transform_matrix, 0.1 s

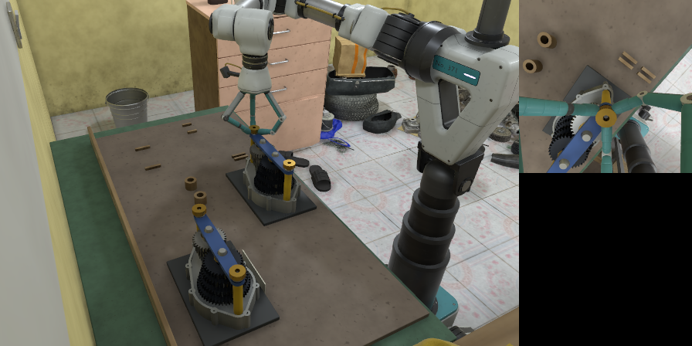R 411 -297 971, 0 -1 -100, -100 -5 0, 20, tips 0 -16 165, 15 7 166, -13 10 165. Base. Camera 912 560 1563, -42 -70 -57, -86 51 1
matrix: 0.045 -0.999 0.002 0.411 -0.999 -0.045 -0.006 -0.297 0.006 -0.002 -1.000 0.971; gripper: 0.020; thumb: 0.000 -0.016 0.165; index: 0.015 0.007 0.166; middle: -0.013 0.010 0.165
base: 0.000 0.000 0.000

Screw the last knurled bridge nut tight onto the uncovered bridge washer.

matrix: 0.038 -0.999 0.005 0.409 -0.999 -0.038 -0.005 -0.297 0.005 -0.005 -1.000 0.973; gripper: 0.005; thumb: 0.000 -0.004 0.158; index: -0.004 0.001 0.156; middle: 0.001 -0.002 0.156
